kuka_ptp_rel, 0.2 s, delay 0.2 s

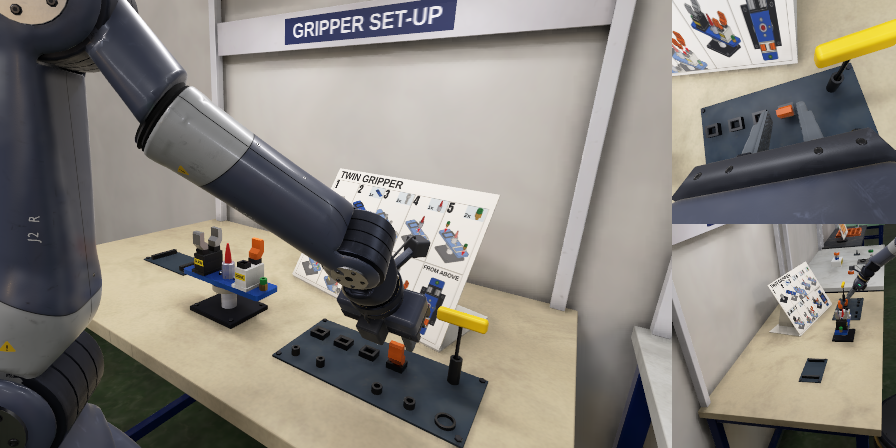R joints 46 17 107 47 37 -80, 433 -242 68, 62 0 -79, 0 -100 -1, 36. Torso joints 406. Base. Camera -42 -423 373, 82 51 -26, 54 -84 5

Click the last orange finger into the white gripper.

PTP_REL {A1 -0.44, A2 1.48, A3 0.12, A4 1.54, A5 -1.34, A6 -1.61}
